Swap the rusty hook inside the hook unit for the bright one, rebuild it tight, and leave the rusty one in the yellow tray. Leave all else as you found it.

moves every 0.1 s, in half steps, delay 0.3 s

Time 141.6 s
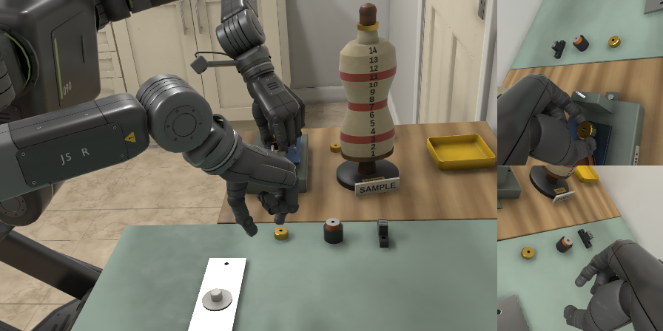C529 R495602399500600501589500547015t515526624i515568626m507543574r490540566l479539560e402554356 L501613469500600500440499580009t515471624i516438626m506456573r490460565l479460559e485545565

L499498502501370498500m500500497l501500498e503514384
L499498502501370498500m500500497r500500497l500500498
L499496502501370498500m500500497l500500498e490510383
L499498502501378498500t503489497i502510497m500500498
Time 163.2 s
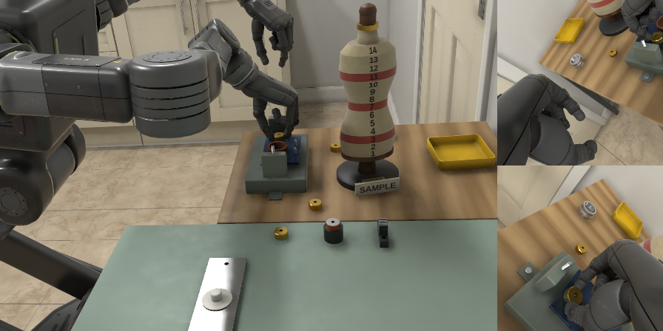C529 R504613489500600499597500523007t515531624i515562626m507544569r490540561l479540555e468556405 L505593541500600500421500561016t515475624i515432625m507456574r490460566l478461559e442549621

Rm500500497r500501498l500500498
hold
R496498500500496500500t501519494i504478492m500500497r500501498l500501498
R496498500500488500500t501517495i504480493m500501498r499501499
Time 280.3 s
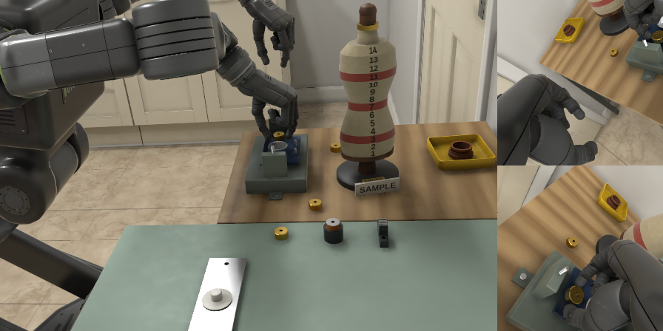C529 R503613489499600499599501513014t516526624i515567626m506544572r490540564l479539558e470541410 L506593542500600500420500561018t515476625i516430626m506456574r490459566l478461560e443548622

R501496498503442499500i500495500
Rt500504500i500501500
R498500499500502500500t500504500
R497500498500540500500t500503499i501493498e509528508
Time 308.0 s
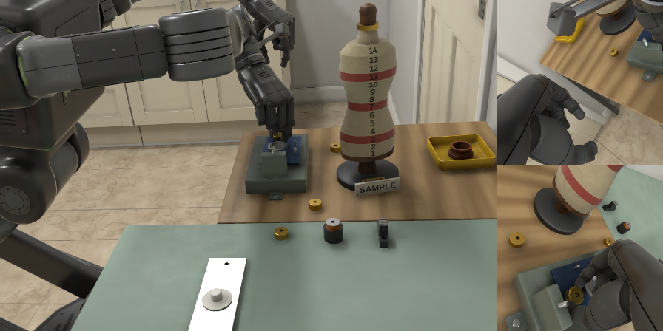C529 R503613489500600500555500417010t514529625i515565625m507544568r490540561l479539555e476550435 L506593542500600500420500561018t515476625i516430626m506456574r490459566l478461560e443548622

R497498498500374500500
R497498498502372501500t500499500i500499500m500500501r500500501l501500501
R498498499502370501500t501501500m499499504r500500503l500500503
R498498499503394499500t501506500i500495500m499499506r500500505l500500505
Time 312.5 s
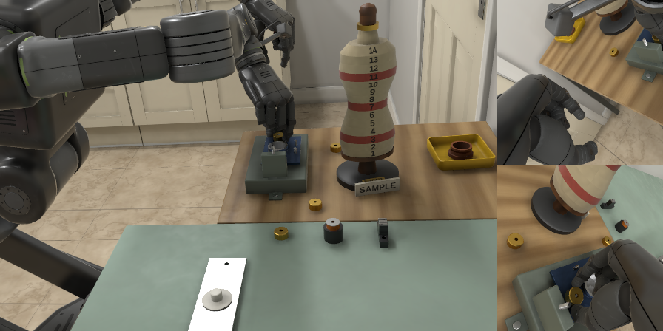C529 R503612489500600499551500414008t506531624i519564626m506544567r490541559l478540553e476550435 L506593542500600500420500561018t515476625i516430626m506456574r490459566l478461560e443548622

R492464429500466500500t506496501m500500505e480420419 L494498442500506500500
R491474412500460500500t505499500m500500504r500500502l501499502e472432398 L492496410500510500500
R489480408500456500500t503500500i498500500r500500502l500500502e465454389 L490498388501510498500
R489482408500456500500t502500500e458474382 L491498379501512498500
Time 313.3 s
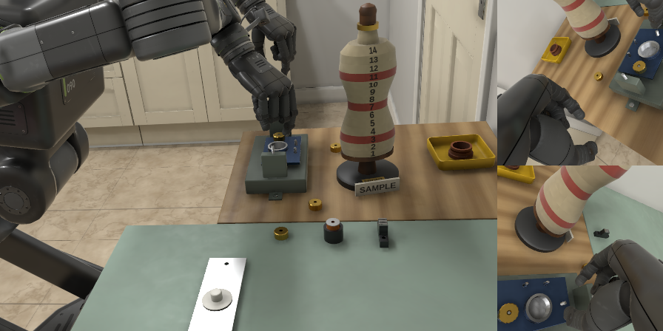C529 R502600468500600500579500438017t514524624i515569626m507543574r490541563l479539558e467533405 L504593519500600501426500567018t515476625i516430626m506456574r490459566l478461560e463544607

R488500410500458500500 L489500378498512499500
R489500408500456500500 L490498376498510499500e558488388
R489504408500456500500 L491498374500512500500e552492382
R489504408500456500500 L493496375500512500500e542492383
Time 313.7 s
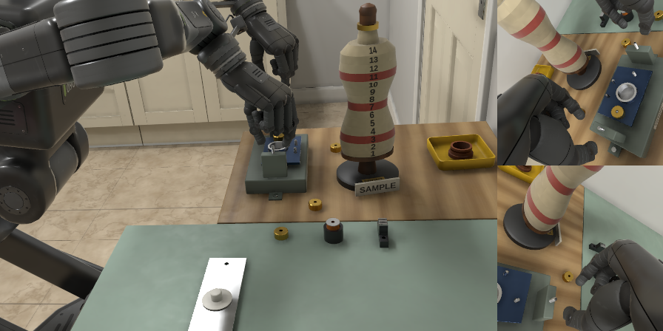C529 R500599451500600500593500463017t515524624i515570626m507543574r490541565l479539559e452535383 L503593495500600500431499572018t515476625i516430626m506456574r490459566l478461560e477541589

R489502411500456500500 L504498380498514499500e532498388
R489502411500456500500 L517502388498512499500
R488504413500456500500 L532520402498510499500
R489502411500456500500 L541548415498508499500
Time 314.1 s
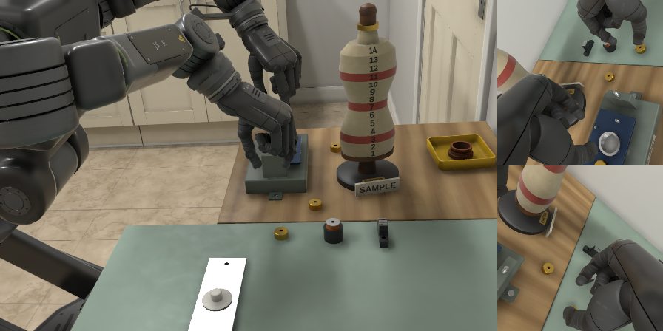C529 R498600433500600500600500491017t515524624i515570626m507543574r490541566l478539560e431540365 L502593471499600501437499577018t515476625i516430626m506456574r490459566l478461560e486540567

R489502411500456500500 L543576430498508499500
R488502413498456499500 L543590442498506499500
R490502418498458499500 L537588452498506499500e502554440
R491502431498464499500 L529574461
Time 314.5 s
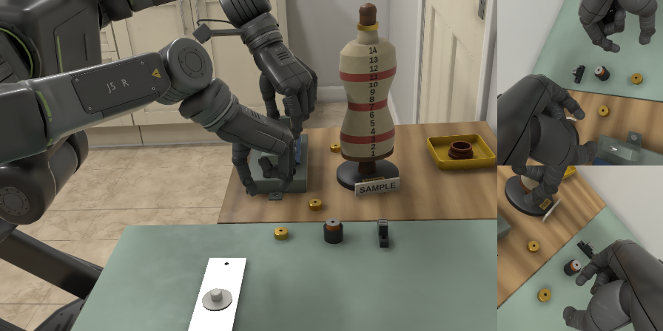C529 R496601416500600501598500519017t515524624i515570626m507543574r490541566l478539560e412546358 L508599452499600501442499582018t515476625i516430626m506456574r490459566l478461560e489546550

R495500452500474500500 L520548475499504497500
R496498476500484500500 L509524489
hold
L500498504
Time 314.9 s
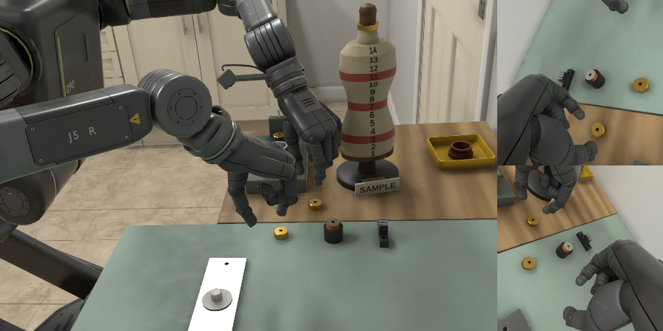C529 R495602401500600500590500543017t515524624i515570626m507543574r490541566l478539560e403549356 L515614443499600501445499584018t515476625i516430626m506456574r490459566l478461560e489555540

hold
hold
hold
hold
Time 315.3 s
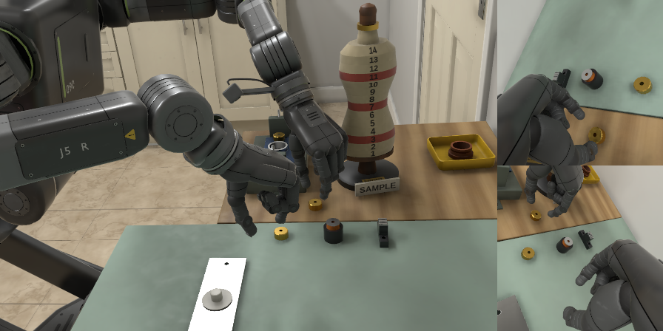C529 R495601399500600501588500547017t515524624i515570626m507543574r490541566l478539560e403549356 L515616442500600501446500584018t515476625i516430626m506456574r490459566l478461560e489555540

L500496504
hold
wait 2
L496514502
L496530502
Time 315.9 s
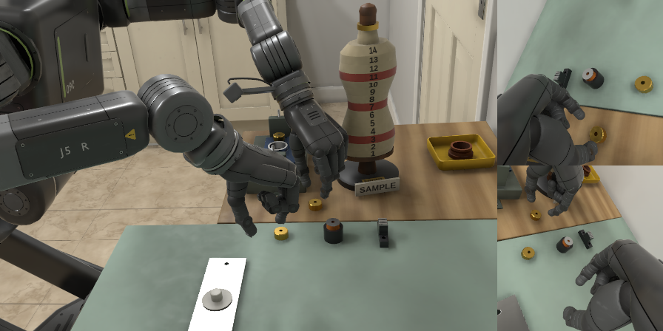C529 R495602399500600500588500547017t515524624i515570626m507543574r490541566l478539560e403549356 L516616442500600501446500584018t515476625i516430626m506456574r490459566l478461560e489555540

R498498503 L496538502499500502500
L497532501t500497500i500504500
L497518501t500495500i500506500
L497510501t500495500i500507500
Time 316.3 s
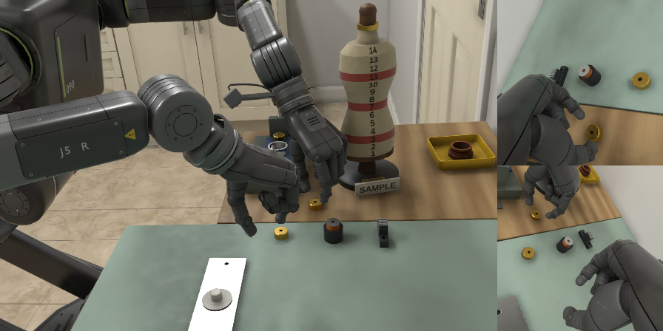C529 R495602399500600500588500547017t515524624i515570626m507543574r490541566l478539560e403549356 L515621442500600500446499584018t515476625i516430626m506456574r490459566l478461560e489558540

Lt500495500i500507500
Lt500495500i500507500
Lt500500499i500504499
Lt500496499i500507498r500500499
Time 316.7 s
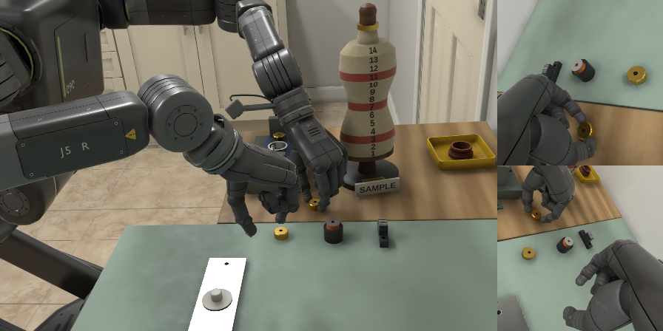C529 R495602399500600500588500547017t515524624i515570626m507543574r490541566l478539560e403549356 L515624442499600500446500584011t515472625i516436626m506456574r490459566l478461560e489560540

Lt501491497i502510496m500500497r500500497l501500498
Lt501486496i502512496
Lm500500497r500500497l501499497
Lm500500497r500500497
Lt501488497m500500497r500500497l501500497
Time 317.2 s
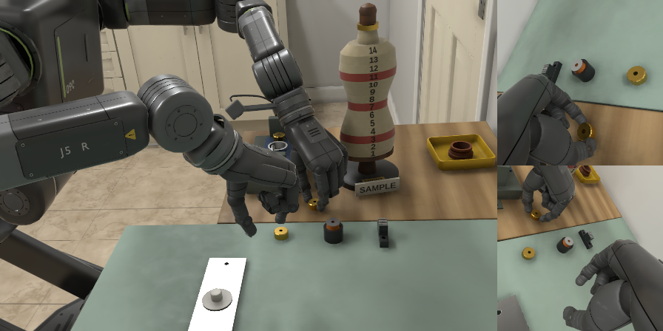C529 R495602399500600500588500547017t515524624i515570626m507543574r490541566l478539560e403549356 L515624442499600500446500584009t515472624i516439625m506456573r490459565l479461559e489560540

L498488503m500500497r500500497l500500498
L498472503
L496460507498494499500m500500497r500499497l500500498
L494458510498482499500e501468506
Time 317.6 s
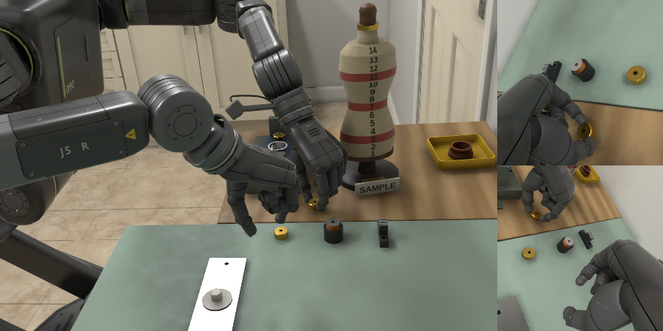C529 R495602399500600500588500547017t515524624i515570626m507543574r490541566l478539560e403549356 L515624442499600500446500584009t515471624i516439625m506456569r490459561l479460555e489560540

L489462517500470500500m500500497r500499497l500499498
L490462520500462500500
L488464523500460500500m500500497r499499498l500499498
L488462523500458500500
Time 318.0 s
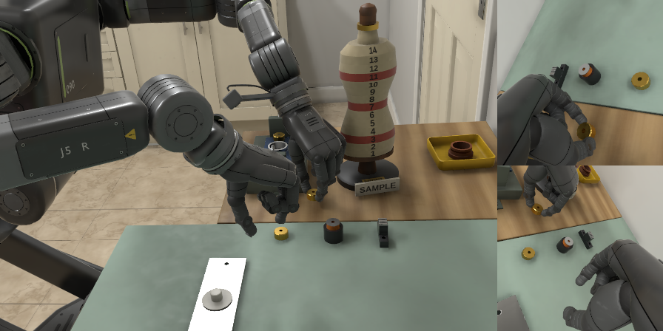C529 R495602399500600500588500547017t515524624i515570626m507543574r490541566l478539560e403549356 L515617444500600499440500580009t515471624i516439625m506456566r490459558l479460553e489555541

L487462525500458500500
L485462524500458500500
L485464524500458500500e497470489
L486462522502458501500
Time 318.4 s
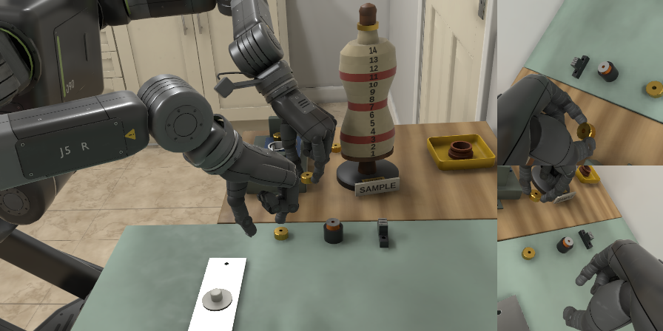C529 R495602399500600500588500547017t515524624i515570626m507543574r490541566l478539560e403549356 L513611447500600499421500562009t515471624i516439625m506456563r490458556l478459551e489550542

L487466525502458501500
L485466524502458501500
L485472524501458498500
L487474525501456498500
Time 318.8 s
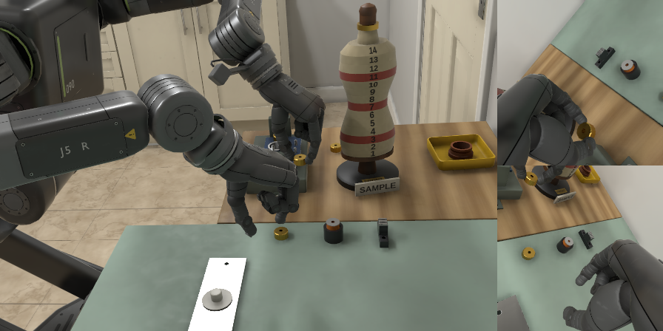C529 R495602399500600500588500547017t515524624i515570626m507543574r490541566l478539560e403549356 L510604452500600499407500538009t515471624i516439625m506456563r490458556l478459551e489545541

L487480525500458500500
L485484524500458500500e495486478
L486488522500458500500
L488492523500458500500
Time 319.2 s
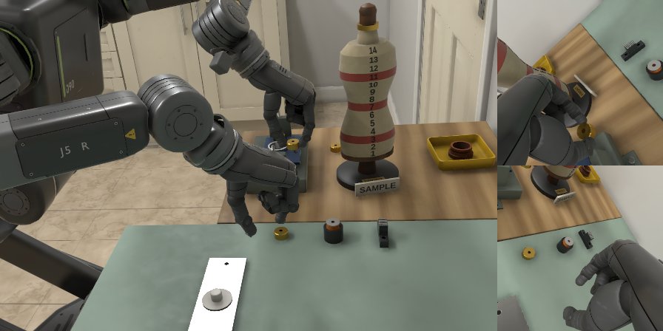C529 R495602399500600500588500547017t515524624i515570626m507543574r490541566l478539560e403549356 L508600456500600500401500510009t515471624i516439625m506456563r490458556l478459551e488542538

L488494523502458501500
L488498523502458501500
L486500522500456500500e495498474
L487502520500458500500e494492475
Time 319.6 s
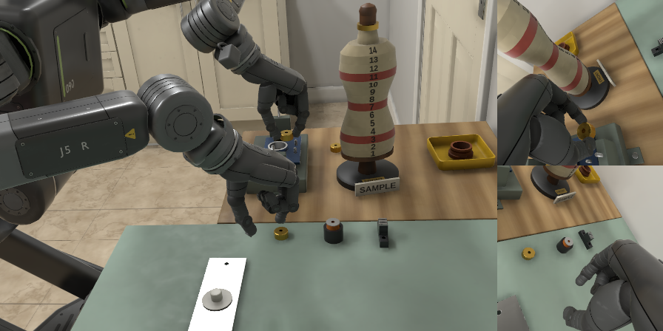C529 R495602399500600500588500547017t515524624i515570626m507543574r490541566l478539560e403549356 L506598460500600499401500483009t515471624i516439625m506456563r490458556l478459551e487541535

L489502521500458500500e495494478
L488506523500460500500
L487516525500460500500
L485528524500460500500
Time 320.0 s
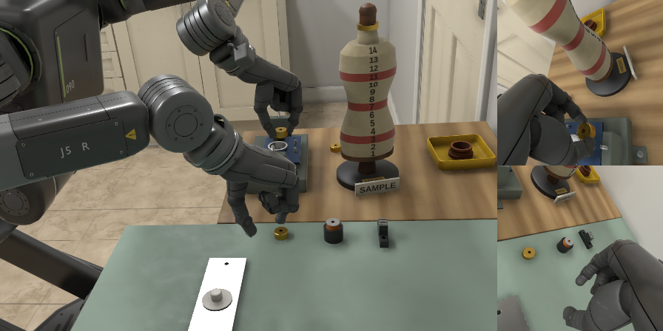C529 R495602399500600500588500547017t515524624i515570626m507543574r490541566l478539560e403549356 L504598464500600500410500457009t515471624i516439625m506456563r490458556l478459551e487541531

L489538521500466500500
L491548515500478500500
L495542508
hold
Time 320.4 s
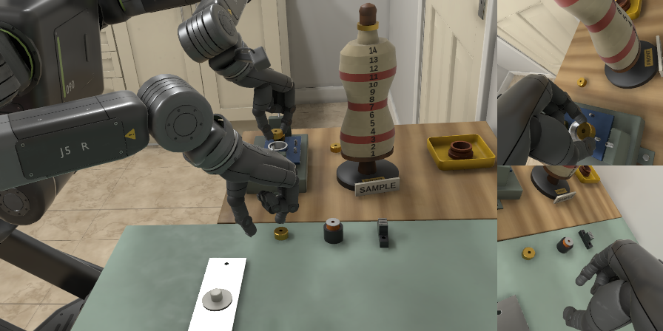C529 R495602399500600500588500547017t515524624i515570626m507543574r490541566l478539560e403549356 L502602468500600500424500434009t515471624i516439625m506456563r490458556l478459551e487545529

L499504502500500500500
hold
hold
L501500503
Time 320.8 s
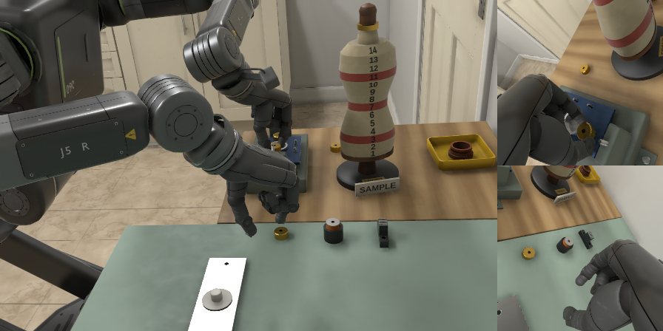C529 R495602399500600500588500547017t515524624i515570626m507543574r490541566l478539560e403549356 L501609469500600500429500430009t515471624i516439625m506456563r490458556l478459551e487549529

L501502503
L501506503
L498510503
L498512503
L499512502
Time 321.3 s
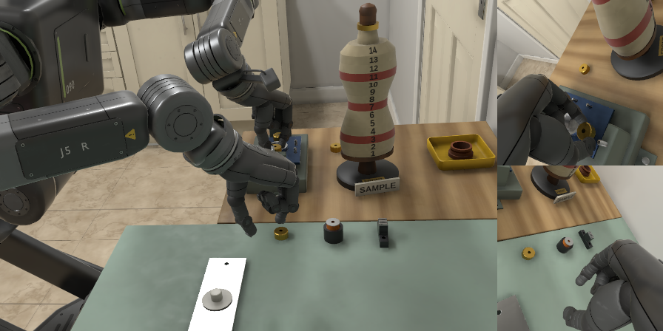C529 R495602399500600500588500547017t515524624i515570626m507543574r490541566l478539560e403549356 L501610469500600500429500430009t515471624i516439625m506456563r490458556l478459551e487549529

L499506502
hold
Lt503487497m500499500r500499500l500499500
hold
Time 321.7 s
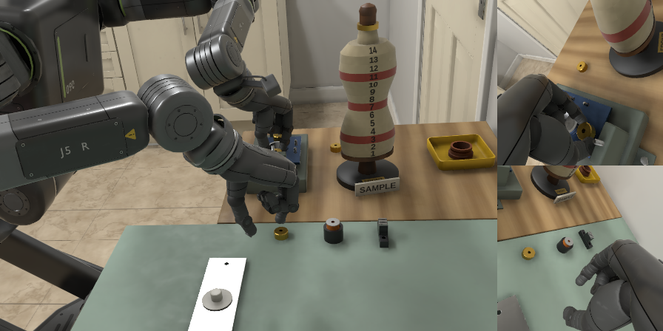C529 R495602399500600500588500547017t515524624i515570626m507543574r490541566l478539560e403549356 L501612469500600500429500430009t515471624i516439625m506456563r490458556l478459551e487551529

hold
L499498502500506500500t502485496i502514496e499490502
L499498502500520500500e502492508
L499498502500558500500i502515495e508502540
L499498502499598502500
L501496503499622502500
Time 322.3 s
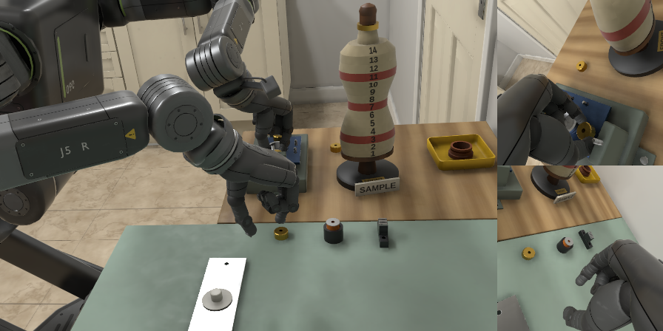C529 R495602399500600500588500547017t515524624i515570626m507543574r490541566l478539560e403549356 L501612469500600500427500431009t515470624i515438626m506455563r490457556l478458551e487550529

L499498502500628500500e507476606
L499498502500630500500
L499498502498628499500e494486609
R499496502 L498498503498620499500
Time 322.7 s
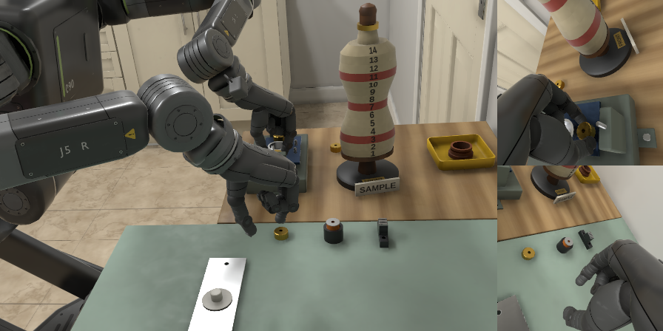C529 R495602400500600500588500547017t515524624i515570626m507543574r490541566l478539560e403549356 L501612469499600500401499486009t516470624i515439626m506455563r490457556l478458551e489548545

L498498503498614499500t500486496i502514496
L498498503500590500500t499493498i501507498
L501498503499558502500t500501500i500501500
L501498503499522502500t500502500i500500499e497492508
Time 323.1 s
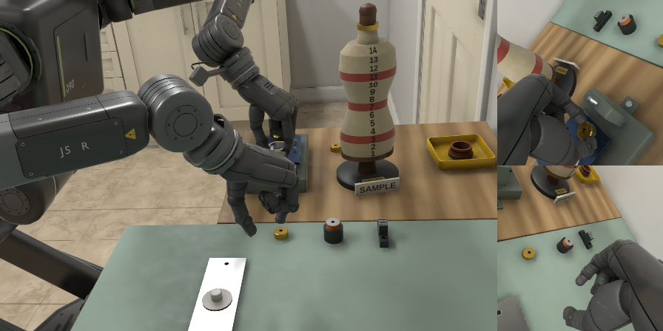C529 R495602399500600500588500547017t515524624i515570626m507543574r490541566l478539560e403549356 L501612469500600501422500562009t517470624i515438626m506455563r490457556l478458551e487546564

L501498503499496502500t499502500i500499500
L498498503500462500500t499502500i500498500e504510486
L499498502500424500500t499503500i500497500
L497498501500394500500t500502500
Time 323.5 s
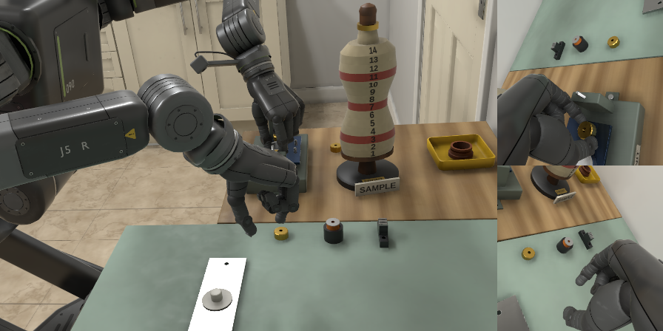C529 R495602399500600500588500547017t515524624i515570626m507543574r490541566l478539560e403549356 L501612469500600501447500585011t517472625i515437626m506455563r490457556l478458551e487545567

L500498500498378499500t500501500e513512407
L498498499498372499500t500499500i500499500m500502503r500502503l501502502
L500498500501370498500t499499500m500501503r500503504l501502503e503514382
L499498502502370501500m500501507r500502506l501502506e495512379
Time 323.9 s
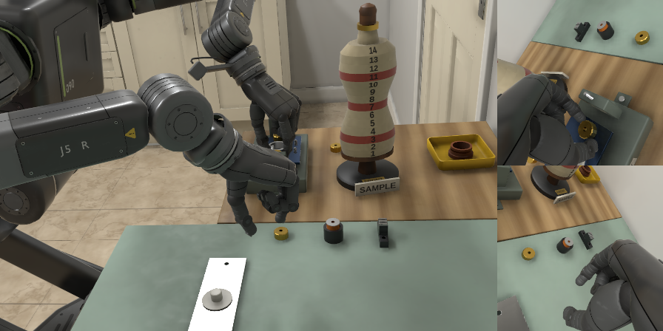C529 R495601400500600500588500547017t515524624i515570626m507543574r490541566l478539560e403549356 L501612469499600501413499549015t516474625i515434626m506455563r490457556l478458551e489549557

L498498503503368499500e487500384
L496498502501388498500t499494500i500507500m500500508r500500506l500500505
L496496502503424499500
L496498502502464501500i501507500
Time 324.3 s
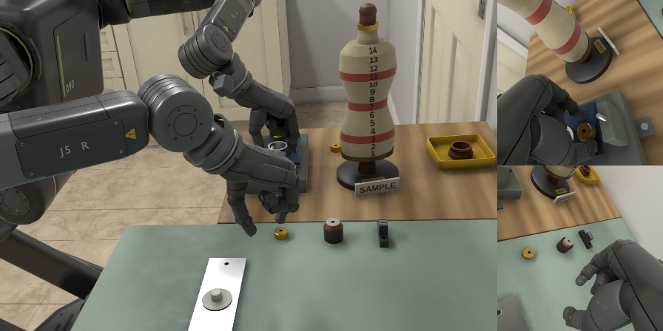C529 R495602399500600500588500547017t515524624i515570626m507543574r490541566l478539560e403549356 L501612469499600499405499468014t516474625i515433626m506456568r490460561l479461556e488551536

L498498503500496500500i501505499
L498498503500532500500t501492498i501509497m500500499r500500499l501500499e504478517
L499498502500576500500t502486496i502514495m500500497r500500497l501500497e508456547
L499498502500610500500t502484495i502516495
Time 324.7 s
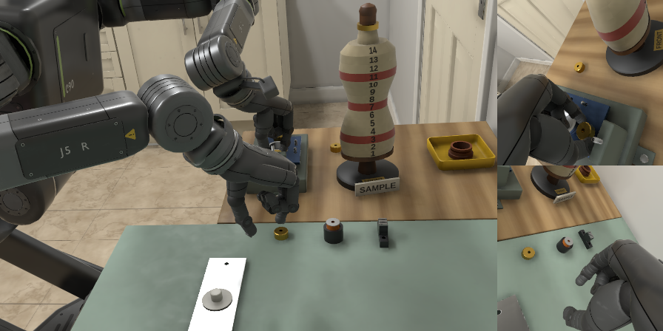C529 R495602399500600500588500547017t515524624i515570626m507543574r490541566l478539560e403549356 L501612469500600500428500430010t514471625i516437626m506456574r490460566l478461559e487552529

L499498502500626500500m500500497r500500497e509464600
L498498503500628500500m500500497r500500497l501500498
L498498503500628500500m500500497l501499498e499484612
L499498502500626500500t500485496m500500497r500500497l500499498
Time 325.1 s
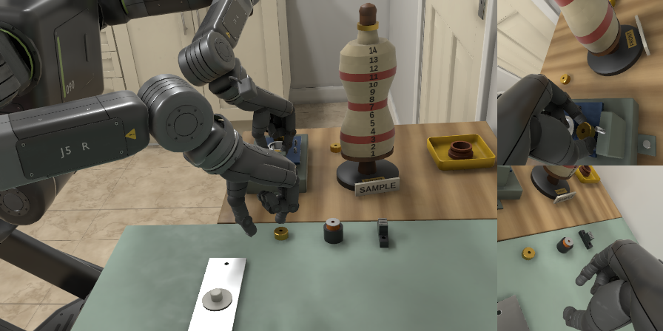C529 R495601399500600500588500547017t515524624i515570626m507543574r490541566l478539560e403549356 L501612469500600500403500474008t516470625i515438626m506456572r490460563l479460557e489545541

L501498503497616501500t499486495m500500497r500500497l500500498e489494590
L500498504499606502500t499488497i502512496l500500498
L500498504497578501500t500495499i501505499m500500501r500500501l501500500
L501498503498546499500t500501500i500499500l500500501
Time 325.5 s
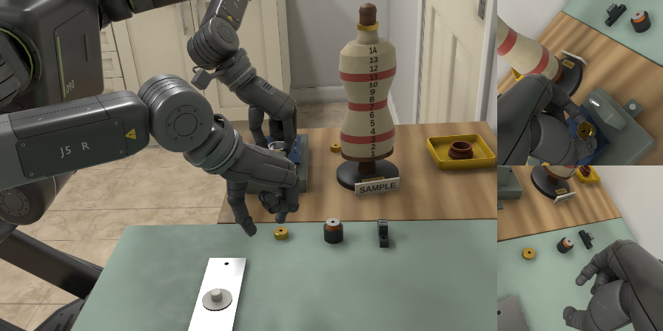C529 R495602399500600500588500547017t515524624i515570626m507543574r490541566l478539560e403550356 L501612469500600501415499553008t517470625i515438626m506456568r490460560l479460554e488543560

L501498503497512501500t500502500
L501498503499488502500i500499500l500500501
L499498502499450502500t500502500i500498500
L497498501502414501500t499504500i499496500
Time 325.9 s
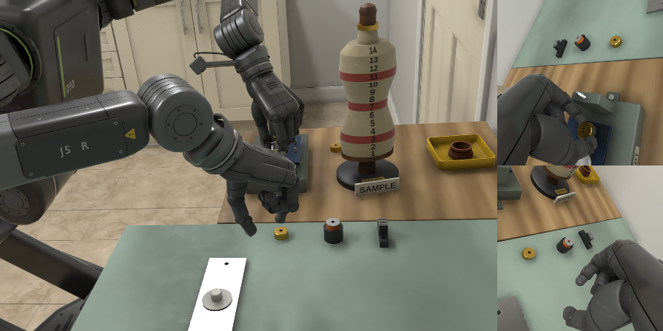C529 R495602399500600500588500547017t515524624i515570626m507543574r490541566l478539560e403549356 L501612469501600500447500585010t517471625i515436626m507456568r490460560l479460554e486542566

L498498499500388500500t499503500i499496499
L500496500501374498500t500501500m500500501r500500501e513512400
L500498500499372497500t499499500i500499500m500500502r500500502l501501502
L499498502501370498500i500501500r500499503l501501503e499514380
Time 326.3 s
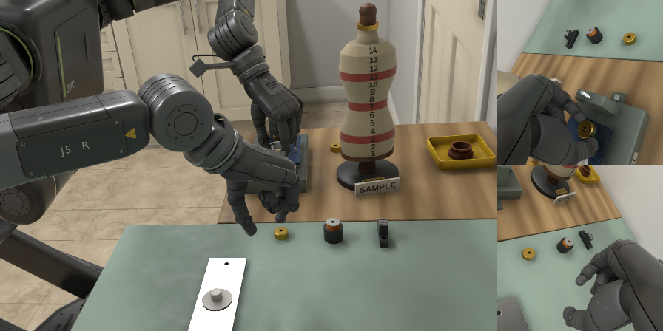C529 R495602400500600500588500547017t515524624i515570626m507543574r490541566l478539560e403549356 L501612469499600501420499561015t517474625i515433626m507456569r490460561l479460555e488544560

L499498502500370500500m500500502r500499503
L497496501502370501500t499498500i500504500m500500504r500500504l500500503
L496498502503396499500t499494500i501507500
L496498502503436499500
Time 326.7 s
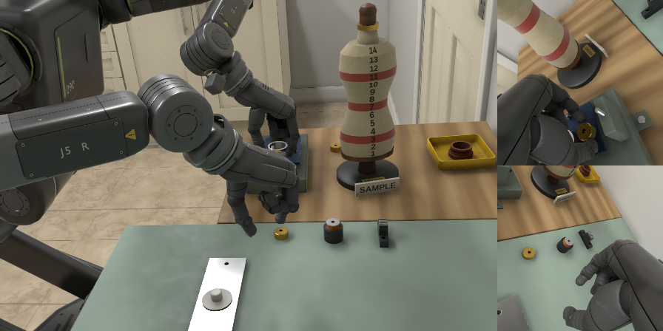C529 R495601399500600500588500547017t515524624i515570626m507543574r490541566l478539560e403549356 L501612469500600499401499483015t516474625i515432626m507456570r490460563l479461557e489548540

Lt500494500i501507500
L498498503500504500500t500496499i500504499
L499498502500546500500t501491497i501509497m500500499r500500498l500500499e504468524
L499498502500588500500t502485495i502514495m500500497r500500497l500500497e509450557
